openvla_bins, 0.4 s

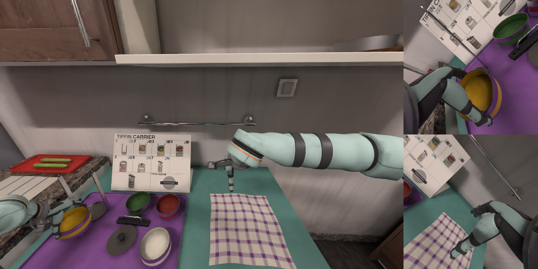R 93 146 461, 1 90 43, 4 -43 90, 81, tips 13 -10 103, 18 89 104, 3 90 105. L -478 316 495, 1 91 42, -1 42 -91, 81, tips 14 13 101, 18 -95 100, 4 -95 101. Base. Camera 577, -1 -90 -43

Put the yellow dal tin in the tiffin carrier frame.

128 128 128 128 128 128 255 128 128 128 128 128 128 128 128 128 138 117 143 129 125 127 253 127 128 127 128 128 128 129 129 128 128 128 128
